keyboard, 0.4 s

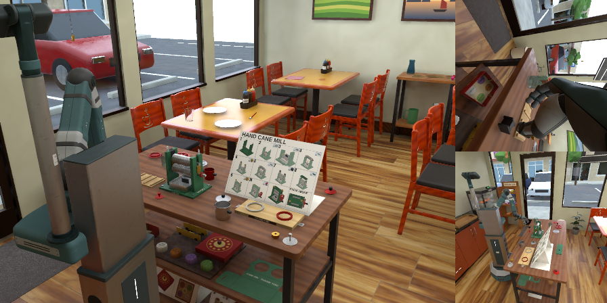R -500 797 1706, 51 75 42, -62 -1 78, 43, tips 15 18 124, 24 75 126, 6 76 126. Base. Camera 878, -1 36 93, 100 2 0

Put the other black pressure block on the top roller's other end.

> d17 e2
